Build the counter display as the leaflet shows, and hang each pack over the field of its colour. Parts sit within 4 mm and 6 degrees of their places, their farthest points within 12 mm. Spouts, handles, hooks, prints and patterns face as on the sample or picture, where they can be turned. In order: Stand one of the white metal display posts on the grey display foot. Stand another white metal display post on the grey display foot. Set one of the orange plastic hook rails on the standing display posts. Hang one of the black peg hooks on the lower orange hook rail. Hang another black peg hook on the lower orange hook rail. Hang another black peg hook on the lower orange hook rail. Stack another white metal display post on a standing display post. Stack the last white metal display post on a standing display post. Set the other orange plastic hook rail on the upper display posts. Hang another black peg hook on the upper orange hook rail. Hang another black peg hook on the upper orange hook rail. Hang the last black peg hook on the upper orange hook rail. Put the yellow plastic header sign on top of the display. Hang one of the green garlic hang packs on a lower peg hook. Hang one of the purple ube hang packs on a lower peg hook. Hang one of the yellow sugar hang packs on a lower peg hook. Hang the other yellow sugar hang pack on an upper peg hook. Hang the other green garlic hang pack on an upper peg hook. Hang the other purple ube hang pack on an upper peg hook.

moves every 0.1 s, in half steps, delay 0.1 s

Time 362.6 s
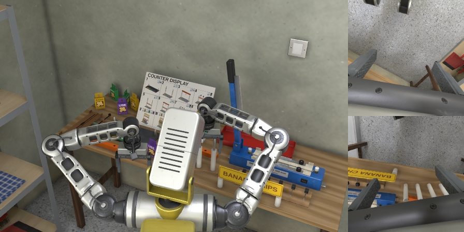C533 R529759577500600500400500506110e589717539 L458771559500600500400500506110e389729542

hold
R500496500 L500496500
R500484500e500484500 L500484500e500484500
R500468500e500466500 L500468500e500466500
R500454500e500456500 L500454500e500456500
R500448500e498454499 L500448500e502454501
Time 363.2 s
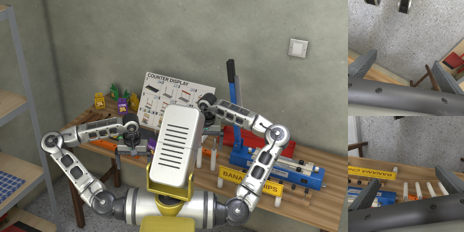C533 R529752577500600500400500506110e589710539 L458764559500600500400500506110e389723542

R500450500e498456499 L500450500e502456501
R500458500e500460500 L500460500e500460500
R500462500e500462500 L500464500e500460500
R500462500e500462500 L500462500e500460500
R500462500e500460500 L500460500e500460500
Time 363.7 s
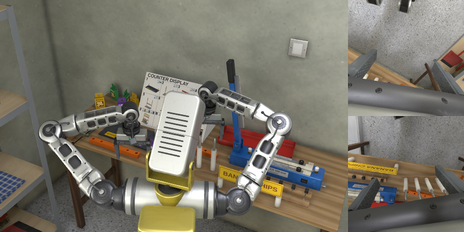C533 R529741577500600500400500506110e589701539 L458753559500600500400500506110e389713542

R500468500e502462501 L500466500e499462502
R500482500e504472502 L500480500e497472501
hold
hold
hold
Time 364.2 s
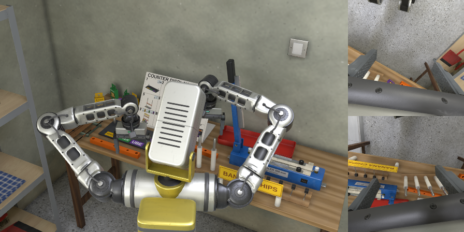C533 R529736577500600500400500506110e589693539 L458747559500600500400500506110e389705542

hold
hold
R503510508498514504497 L507508517497486496497
R508522520496532509489 L516518535496468491489
R515536532496550513500 L525528557495450488500
R518546540496562518493 L533534572493434483493
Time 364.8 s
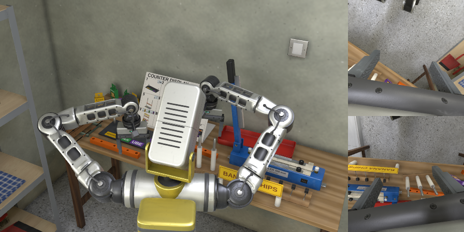C533 R530738579497600499402497518099e591694539 L459749563503600499400503494099e389706544

R520552546493570519500e526526497 L538540581492426480500e513514522
R521554548492576521492e525526495 L537542588492422480492e517512524
R521554548494576521500e528528494 L538540590490422479500e519516525
R522554551494576521492e525530495 L538540590491422478492e521518526
R522552554494576521500e522528495 L538542590493420479500
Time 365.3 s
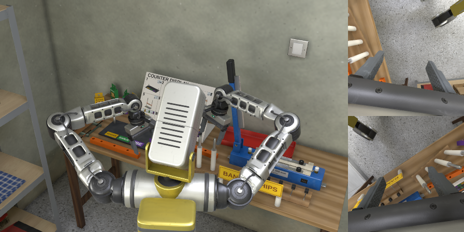C533 R536754593476597502442484580076e599704539 L470761588524597499435516426076e395712552

R523552552492576521492e520526496 L537542592492420480492
R523554552492576521500e517524497 L539540593492422480500
R525554553494576521492e514524498 L536540594493422479492
R525552553494578521500e512520499 L534540593493420479500
R525552553492576521493e505516503 L534540593493420479493
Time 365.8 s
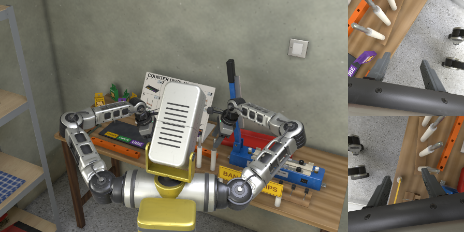C533 R542767606464592516507485599060e603709538 L479771611537592513499515401060e403715559

R526552551493572519500 L534538588492424480500
R523548547493566519497 L529536581492430480497
R518534536496552516500 L523526565496446485500
R513524522497536510500e503516504 L515518546498464490500
R506512510498518504500e503514504 L507506521498480495500
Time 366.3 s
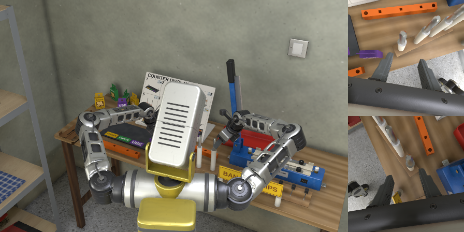C533 R549781620465587535569499572050e603715540 L488782634537587533564501423050e418720567

R503504504500506500500e502506501 L502502505
hold
L500500500
R497502501
R493516505
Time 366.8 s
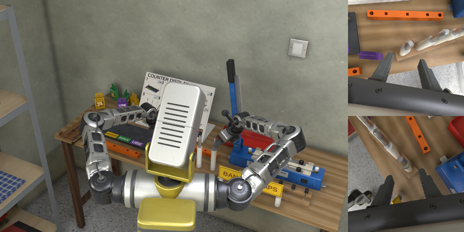C533 R549782621466587537573500569050e603715541 L488782636536587534569500427050e418720567

R488534512
R482546518
R480552522
R484544519
R487534513
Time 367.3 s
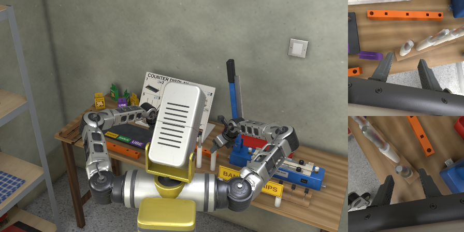C533 R545794625466587536573500569050e598721547 L488783636536587534568500427050e418720567

R488526510
R491522509
R495514506
hold
R500498500
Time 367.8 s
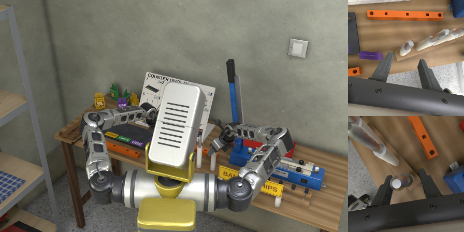C533 R543799627466587536573500569050e596724550 L488782636537587534568500427050e418720567

R500498500500500500460
R500500500500500500460
R500500500500500500461
hold
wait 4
L505516507
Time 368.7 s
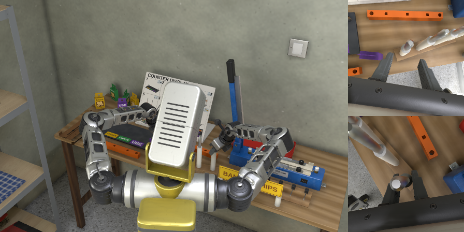C533 R543799627466587537573500569023e596724550 L488782636537587534568500427050e418720567

L513532513
L518546518
L519550521
L518544518
L514532512
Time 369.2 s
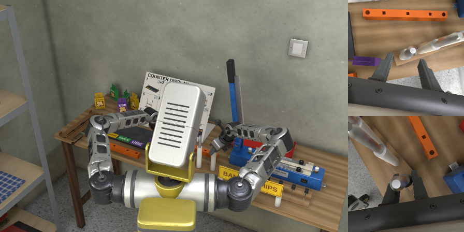C533 R543799627466587536573500569023e596724550 L492792640537587534568500427050e424727570

L511524510
L509520509
L506514505
hold
hold
